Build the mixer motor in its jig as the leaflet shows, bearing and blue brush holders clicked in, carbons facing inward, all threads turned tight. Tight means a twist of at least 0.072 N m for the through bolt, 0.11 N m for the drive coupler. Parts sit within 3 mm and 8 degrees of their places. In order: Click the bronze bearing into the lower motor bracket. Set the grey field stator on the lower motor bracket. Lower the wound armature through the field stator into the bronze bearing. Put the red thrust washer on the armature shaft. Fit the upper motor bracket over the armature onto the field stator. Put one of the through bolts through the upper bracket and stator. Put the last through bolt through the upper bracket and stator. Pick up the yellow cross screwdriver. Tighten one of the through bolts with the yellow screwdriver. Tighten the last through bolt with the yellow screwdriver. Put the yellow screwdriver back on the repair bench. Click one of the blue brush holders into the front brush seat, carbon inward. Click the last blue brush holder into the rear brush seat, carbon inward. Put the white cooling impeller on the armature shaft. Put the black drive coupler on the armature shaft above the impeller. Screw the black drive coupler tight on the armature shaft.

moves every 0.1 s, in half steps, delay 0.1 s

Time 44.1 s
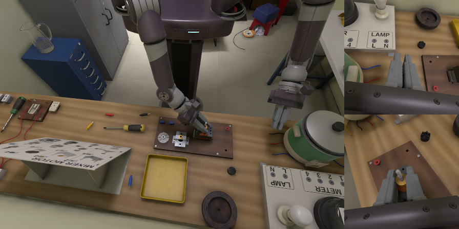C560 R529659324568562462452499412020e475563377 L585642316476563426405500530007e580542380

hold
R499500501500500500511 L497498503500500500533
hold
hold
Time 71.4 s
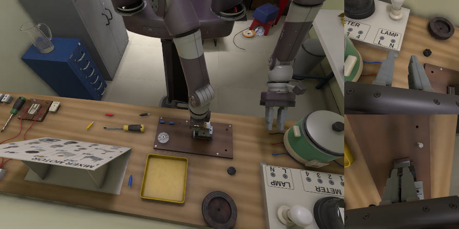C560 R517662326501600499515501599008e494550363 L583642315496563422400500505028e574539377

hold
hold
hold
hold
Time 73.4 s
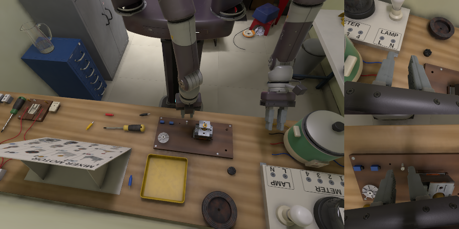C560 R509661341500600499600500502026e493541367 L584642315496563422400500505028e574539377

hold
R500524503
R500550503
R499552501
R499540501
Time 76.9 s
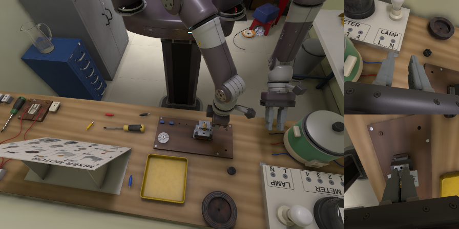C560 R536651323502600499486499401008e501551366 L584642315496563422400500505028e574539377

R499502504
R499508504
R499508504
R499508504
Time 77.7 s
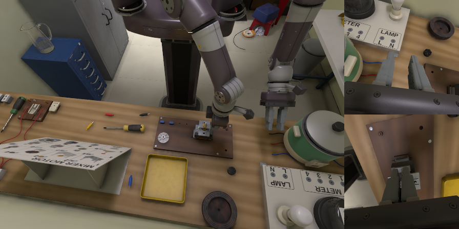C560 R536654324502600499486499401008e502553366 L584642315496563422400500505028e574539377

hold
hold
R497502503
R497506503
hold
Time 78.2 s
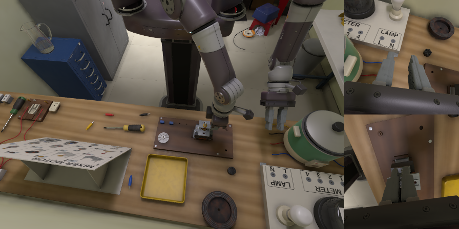C560 R536655324502600499486499401008e502554366 L584642315496563422400500505028e574539377

R499500501
hold
hold
R500508503
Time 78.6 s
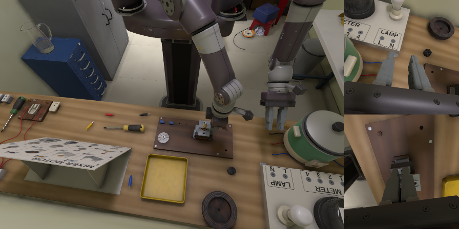C560 R536656324502600499486499401008e502554366 L584642315496563422400500505028e574539377

R500520503
R499522501
R497520503
R499512501499500499500
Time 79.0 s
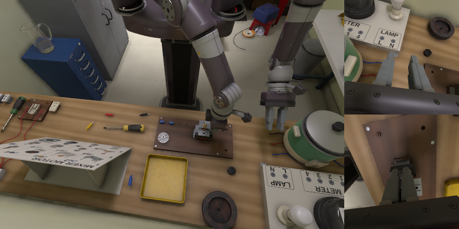C560 R536660324502600499486500401008e502558366 L584642315496563422400500505028e574539377

R497508503
R497506503
R499506501
hold
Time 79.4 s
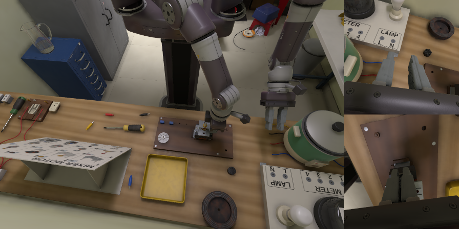C560 R536662324502600499486499401008e502560366 L584642315496563422400500505028e574539377

hold
hold
R499502501500500500540
R500502503500500500540
R500502503499500499540
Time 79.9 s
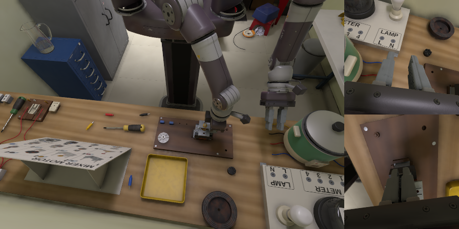C560 R536662324502600499486499401009e502560366 L583642315496563422400500505028e574539376

hold
R497496503500500500500
hold
R496484501
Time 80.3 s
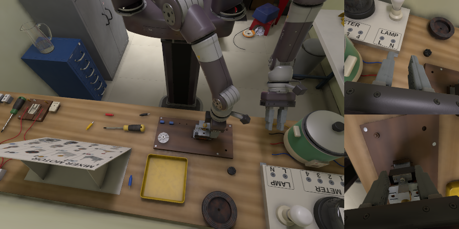C560 R536663324502600499486499401049e502560366 L584642315496563422400500505028e574539377

R494460503
R473448507
R436454509500498500500
R406472512
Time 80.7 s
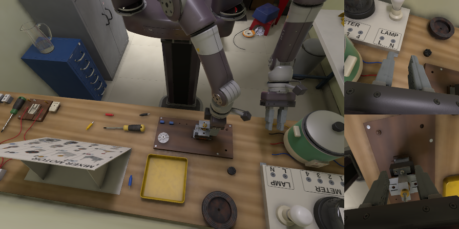C560 R532655324502600499486499401049e499548366 L584642315496563422400500505028e574539377

R388488516501498501500
R379498516501498501500
R377502516501498501500
R378502518501496501500
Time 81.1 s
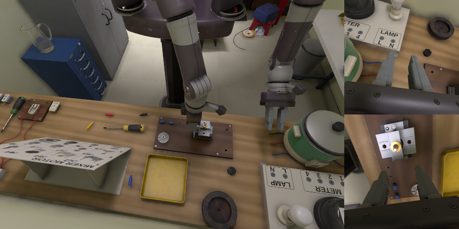C560 R507653327502600499488499401049e486538363 L583642315496563422400500505028e574539377

R377502519
R377502519
R377504516500498503500
R377504516
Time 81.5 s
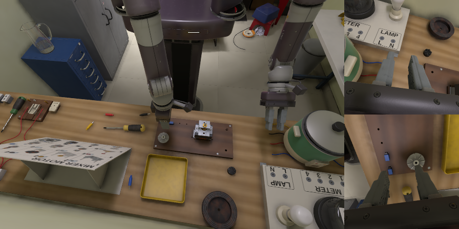C560 R481654331502600499489499401049e470534360 L583642315496563422400500505028e574539377

R378502518501498501500
R378502518501496501500
R378504515
R389512515
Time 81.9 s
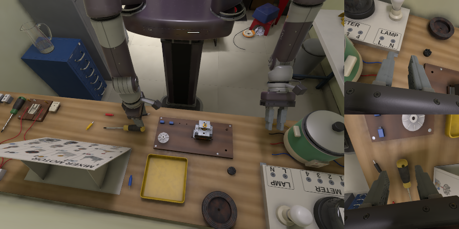C560 R454654334501600499492499400049e451533360 L583642315496563422400500505028e574539377

R411526514500498500500e435520488 Le499500501
R439536509
R472540505
R491532503
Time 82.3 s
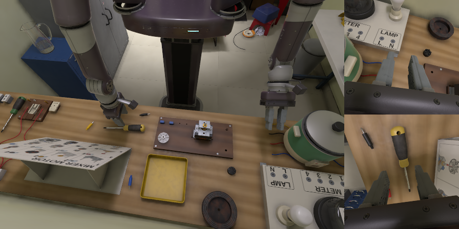C560 R438661336502600500493500400049e440539357 L583642315496563422400500505028e574539377

R497514503
hold
R500498503499500501500
hold
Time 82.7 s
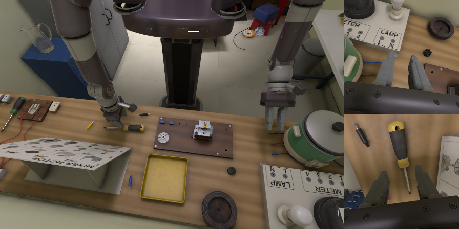C560 R437664336501600499493499400049e440540357 L583642315496563422400500505028e574539377

hold
hold
hold
R499524499
R500548497501498501500
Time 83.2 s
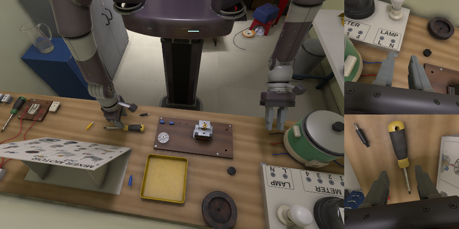C560 R437664336501600499493499400049e441540357 L583642315496563422400500505028e574539377

R500556497
R500556497
R500546500
R500532503
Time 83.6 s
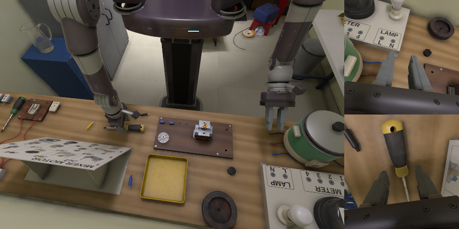C560 R437676335500600500494500400049e441552354 L583642315496563422400500505028e574539377

R500516503
R500504503
hold
hold
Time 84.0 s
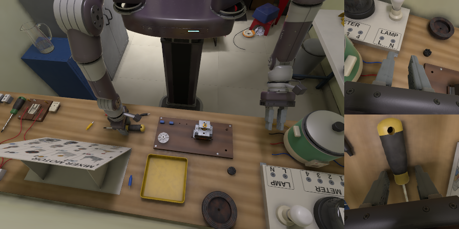C560 R437681335500600500494500400049e441557354 L583642315496563422400500505028e574539377

R499498501500498500460
R499498501500498500460
R499498501500500500465
hold
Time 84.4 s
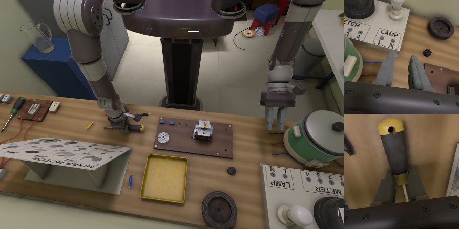C560 R437680335500600500494500400026e441557354 L583642315496563422400500505028e574539377

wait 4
R501472501 L484486507503510494526
R504444501499500499500 L466472514507524487500
R513428502497500494500 L444452523512540480500
R528420501496498490500 L426438530515552478500
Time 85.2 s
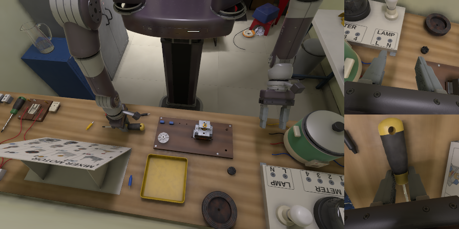C560 R438673335501600499494499400026e441547355 L578638317491566426402506517054e571531379

R555414497493496479500 L415428530513562476500
R582414496489496469500 L410426531509568478500
R598416492482496464500e526450573 L410424534506570480500
R603416492481494463500 L412424535503572486500
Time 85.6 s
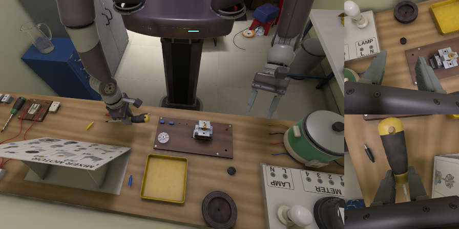C560 R452654334517598492496492400026e446533367 L560622323472575440423519560054e562513384

R608416493481494463500 L412422535497574489500
R606416492481494463500 L410422534493572493500
R605416493481494463500 L407422534490572498500
R605414493479494461500 L410422534487572501500
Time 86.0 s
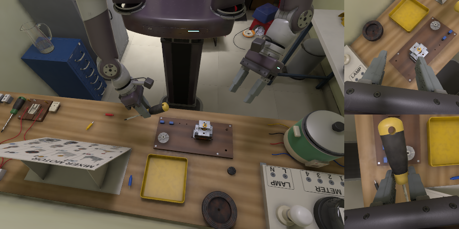C560 R473639332539590481497480402026e451526377 L543608330454577456460526588054e557503389

R602416493481496463500 L420430533484564504500
R593420493482496464500 L429444527484554504500
R578432497485496470500 L443474513490534504500
R561446497486498477500 L459504501496516504500
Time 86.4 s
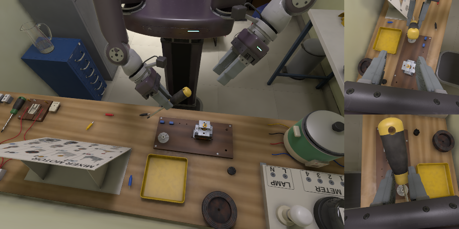C560 R497619331564571470493466406026e457522388 L524592336436573475507538592054e551497394

R542462498490498484500 L477510500
R527474499495498489500
R513486499 L499498501
hold
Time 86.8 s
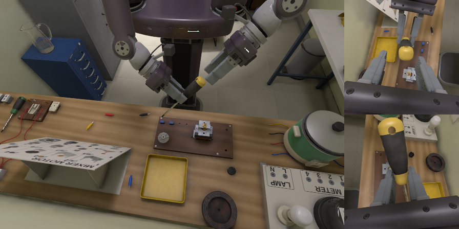C560 R505612330571562467490462408026e458521390 L520594336434572477510538592054e551498392

R500498503
hold
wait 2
L483518503
L467538501
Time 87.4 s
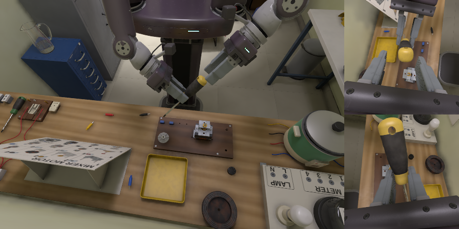C560 R505612330571562467490461408026e458521390 L520594336434571477510539592054e551499391

L462542498499500499500
L465540495
L469534494
L475524494
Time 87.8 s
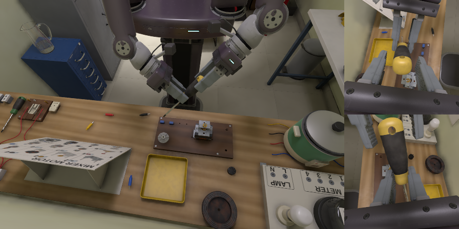C560 R505612330571562467490461408026e458521390 L512604335434572477510538592054e548504385

L487512498
hold
L500498503
hold
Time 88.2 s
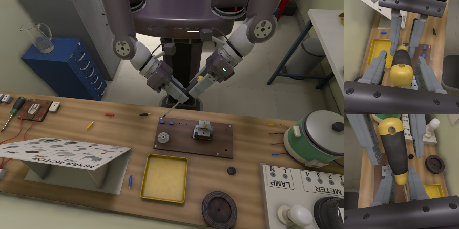C560 R505612330571562467490461408026e458521390 L510606334434572477510539592054e548505384

L499498501500500500460
L499498501500500500460
L500500503500500500460
hold
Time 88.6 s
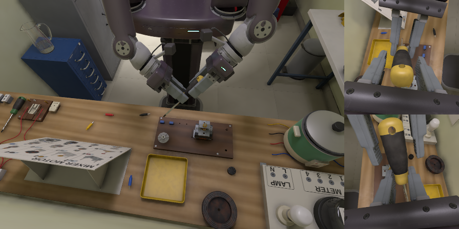C560 R505612330571562467490461408026e458521390 L510606334434572477510539592054e548506384

L500498503
hold
L499498501500500500467
hold
hold
